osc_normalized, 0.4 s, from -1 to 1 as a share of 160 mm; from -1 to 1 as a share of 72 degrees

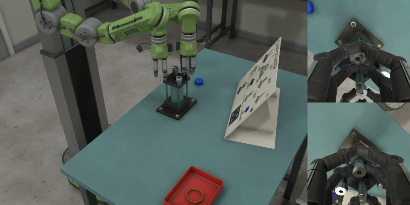R 520 -44 187, 0 0 -100, -62 79 0, 0, tips 19 -7 144, 18 2 142, -18 17 146, -18 -16 145. L 605 34 187, -1 -1 -100, 62 -79 0, 0, tips 19 8 145, 18 -3 143, -18 -3 144, -18 3 143. Base. Camera 1224 -984 935, -50 62 -61, 81 59 -5

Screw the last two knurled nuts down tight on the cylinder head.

[0.000, 0.000, 0.000, 0.000, 0.000, 0.000, 1.00, 0.000, 0.000, 0.000, 0.000, -0.007, 0.000, 0.000, -0.012, -0.006, 0.000, 0.013, 0.000, 0.000, 0.000, 0.000, 0.000, 0.000, 0.000, 0.86, 0.000, 0.000, 0.000, 0.000, -0.011, 0.004, 0.000, -0.038, 0.008, 0.000, 0.007, 0.001, 0.000, 0.000, 0.000]
